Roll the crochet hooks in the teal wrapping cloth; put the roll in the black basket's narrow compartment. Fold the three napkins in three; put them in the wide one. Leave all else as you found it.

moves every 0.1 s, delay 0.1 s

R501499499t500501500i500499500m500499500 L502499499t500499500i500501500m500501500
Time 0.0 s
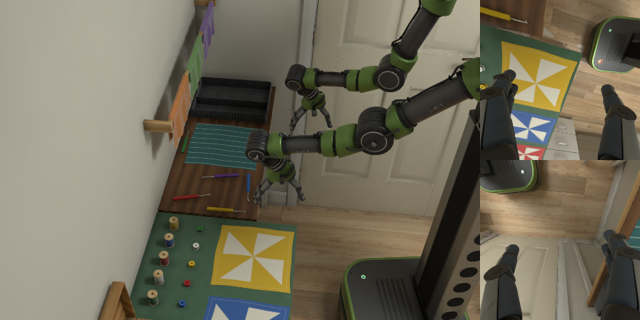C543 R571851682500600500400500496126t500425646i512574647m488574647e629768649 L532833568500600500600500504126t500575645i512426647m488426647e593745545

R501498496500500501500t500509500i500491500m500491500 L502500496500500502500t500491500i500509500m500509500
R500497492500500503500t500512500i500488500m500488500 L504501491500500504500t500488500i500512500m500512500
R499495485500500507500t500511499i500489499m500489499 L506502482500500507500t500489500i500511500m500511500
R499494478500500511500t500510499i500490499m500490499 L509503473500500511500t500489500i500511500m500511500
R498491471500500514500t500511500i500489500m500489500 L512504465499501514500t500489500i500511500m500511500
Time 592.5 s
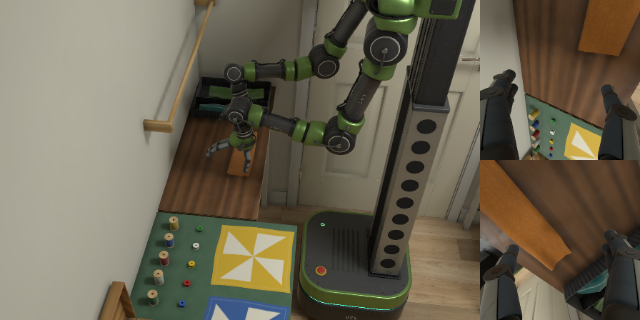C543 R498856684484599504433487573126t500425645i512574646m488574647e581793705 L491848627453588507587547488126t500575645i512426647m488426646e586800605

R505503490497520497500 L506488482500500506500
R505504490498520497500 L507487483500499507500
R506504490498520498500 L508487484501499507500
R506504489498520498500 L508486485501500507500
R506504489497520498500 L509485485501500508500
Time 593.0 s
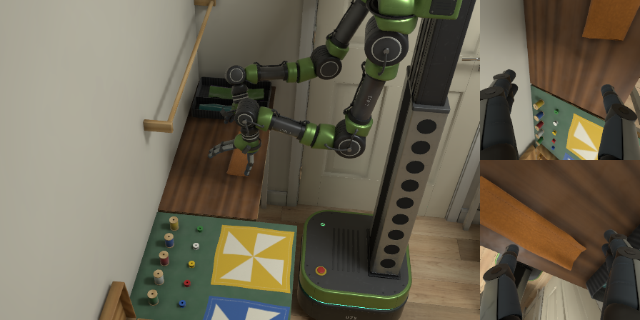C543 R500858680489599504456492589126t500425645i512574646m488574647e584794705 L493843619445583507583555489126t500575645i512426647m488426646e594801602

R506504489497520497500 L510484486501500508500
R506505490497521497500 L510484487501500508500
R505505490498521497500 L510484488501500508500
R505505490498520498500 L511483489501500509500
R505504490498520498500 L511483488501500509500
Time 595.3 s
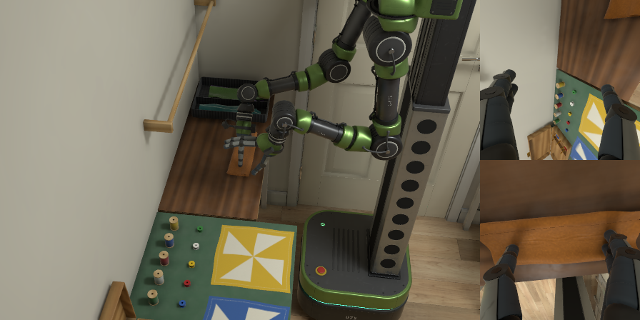C543 R505872669500600500518500598126t500425645i512574646m488574647e591797704 L503824605422562511561579491126t500575645i512426647m488426646e618800600

hold
R501500500
R501501501
hold
R500501501500499500500
R500502501500496500500
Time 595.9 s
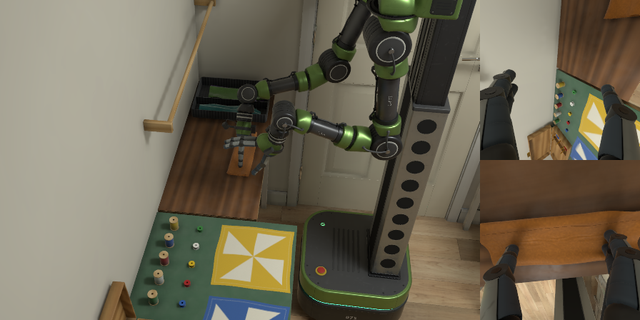C543 R505873669500600500518500598126t500425645i512574646m488574647e590797704 L503824605422562511561579491126t500575645i512426647m488426646e618800600

R501502501500492500500
R501502501500488500500
R501501502500483500500
R501501502500480500500
R501501502500478500500t500501501
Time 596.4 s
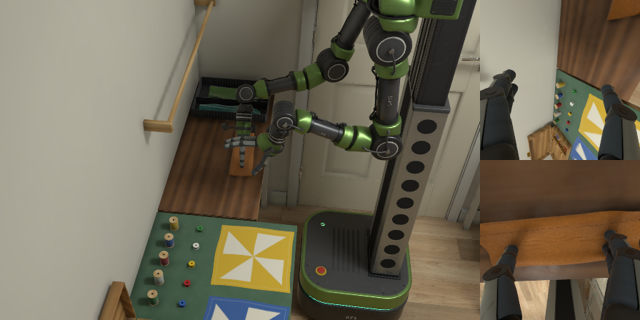C543 R505873669500600500504500600126t500424645i512574646m488574647e587795703 L503824605422562511561579491126t500575645i512426647m488426646e618800600

R501501502500477500500
R501501503500476500500t500502501
R501501503500476500500m500499500
R501501503500476500500
R501501503500476500500
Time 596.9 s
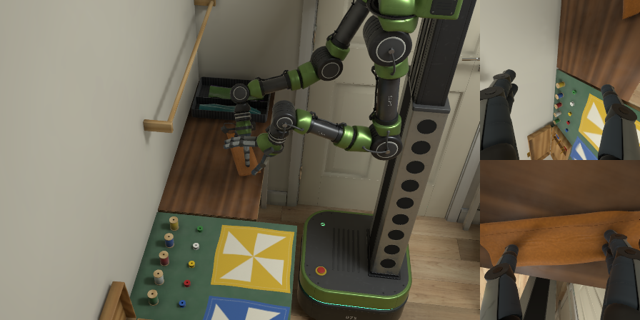C543 R505873670499600500472500596126t500424645i512574646m488574647e581793702 L503824605422562511561579491126t500575645i512426647m488426646e618800600

R501501503500476500500t500502501
R501501503501476499500
R501500503501476499500
R501501502501476500500i500500501
R501501502500476500500t500503501
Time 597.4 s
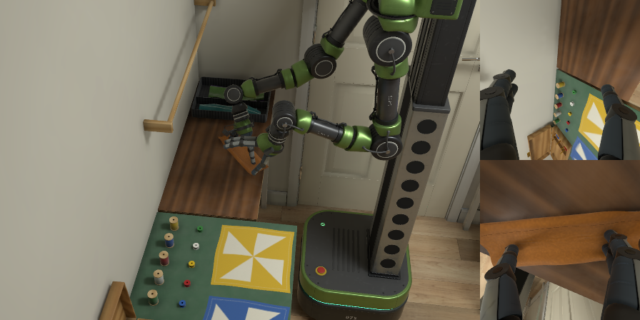C543 R504873671500600500442500582126t500424646i512574646m488574646e574789701 L503824605422562511561579491126t500575645i512426647m488426646e618800600

R502501502500476500500 L501499500500500501500
R502501503500476500500i500499500
R502501503501476500500
R501501503501476500500t500501500
R501500502501476500500i500499500
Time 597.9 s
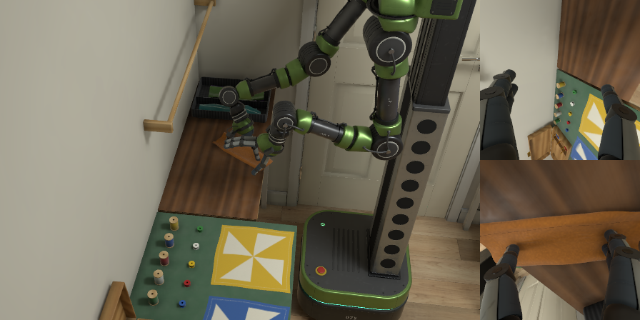C543 R504873672500600500419500559126t500426646i512574647m488574646e569786699 L503824605422561511561579491126t500575645i512426647m488426646e619800600

R501500502501476500500 L501500501
R501500502500476500500
R501501503500477500500
R501500502500479500500
R502500502501482500500
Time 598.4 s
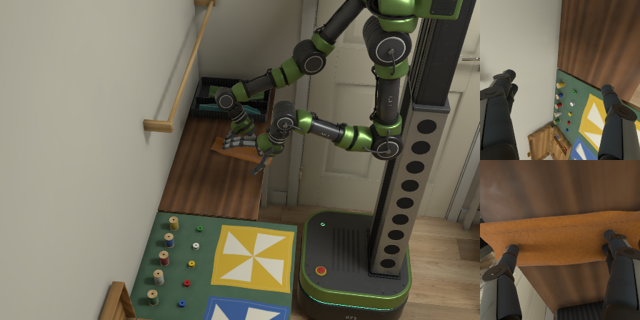C543 R504873673500600499404500529126t500425645i512574647m488574646e564782696 L503824605422561511561579491126t500575645i512426647m488426646e619800600

R501501501501486500500
R501501501500491500500
R501500501500495500500
Rt500500501
hold
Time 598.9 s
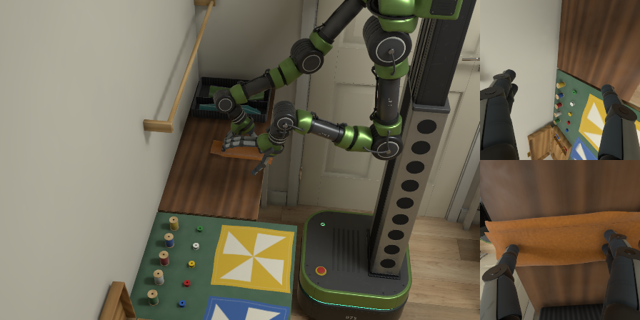C543 R504873673500600500401500514126t500425645i512574647m488574646e563781695 L503824605422561511561579491126t500575645i512426647m488426646e619800600

hold
hold
R502496500500500501500t500509500i500491500m500491500
R503492500500500502500t500512500i500488500m500488500
R504486500501500504500t500510499i500489500m500489500
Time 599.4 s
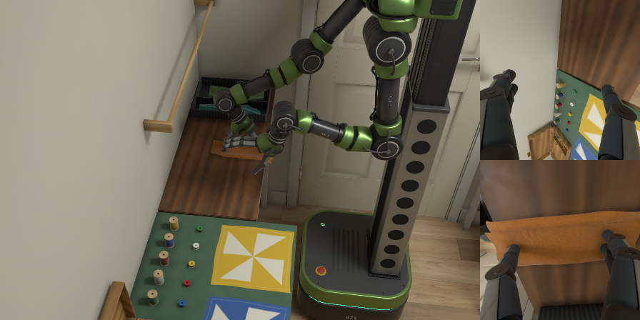C543 R504872673499600500401499514116t500432647i512566647m488566647e564782695 L503824605422561511561579491126t500575645i512426647m488426646e619800600

R506482500501500506500t500509499i500489500m500489500
R510481500501500509500t500510500i500489500m500489500
R513482499502500511500t500511500i500489500m500489500
R517485498502500513500t500511500i500489500m500489500
R519488498502500515500t500511500i500489500m500489500
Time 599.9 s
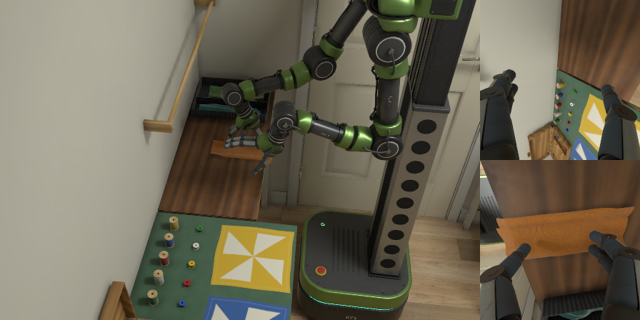C543 R507865673487599502402487513084t500448646i512549647m488549647e579791698 L503824605422561511561579491126t500575645i512426647m488426646e619800600

R521491498502500516500t500511500i500489500m500488500
R521492498502500516500t500511500i500489500m500488500
R521492498502500516500t500511500i500488500m500488500
R521492498502500516500t500510500i500495500m500495500
R521493498502500517500t500505500i500495500m500495500
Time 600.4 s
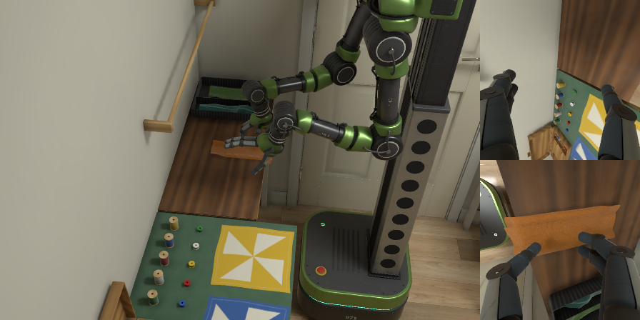C543 R515862672465594505407465513051t500465646i512534647m488533647e599799702 L503824605422561511561579491126t500575645i512426647m488426646e619800600

R522495498502500517500t500503499i500497499
R522498498502500517500t500507498i500492499m500492499
R523502498502500516500t500503499i500498499m500498499 L501499500
R524507497502500516500t500500501i500501500m500501500
R525510497502500516500t500498501i500502500
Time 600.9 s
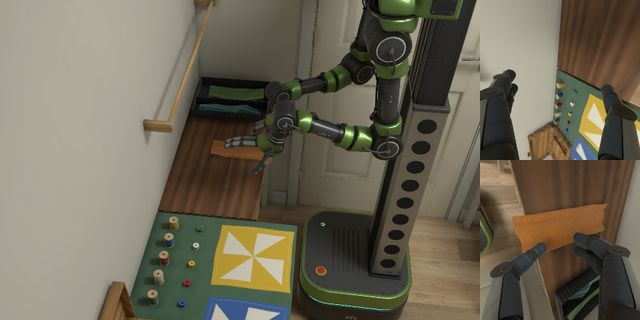C543 R523861671445583508418444511042t500470645i512529646m488529646e616801708 L503824605422561511561579491126t500575645i512426647m488426646e619800600

R525512497502500517500
R525513497502499517500
R525513497501499517500
R525514497501499516500
R522517498501500515500
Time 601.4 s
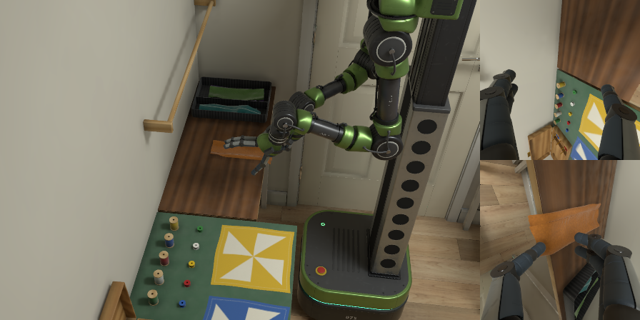C543 R533867669427567510433426509044t500469646i512530646m488530647e629801717 L503824605422561511561579491126t500575645i512426647m488426646e618800600

R518520498501500514500
R511524499501500512500
R504526500501499509500
R493523501501499507500
R485518502
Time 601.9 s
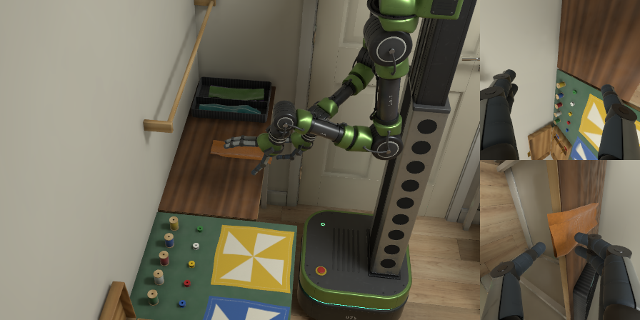C543 R536876669417555511446416507044t500469646i512530646m488530647e631800720 L503824605422561511561579491126t500575645i512426647m488426646e618800600

R479511503500500503500
R478506503
R480502503
R486500502
R492500502
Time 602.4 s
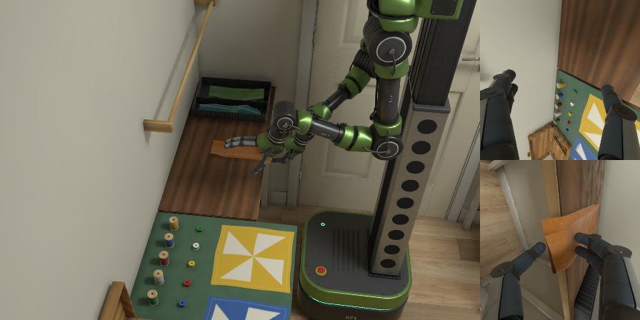C543 R528879670416553511448415507044t500469646i512530646m488530647e627801716 L503824605422561511561579491126t500575645i512426647m488426646e618800600

R496499501
hold
hold
hold
R501497500
R502495500
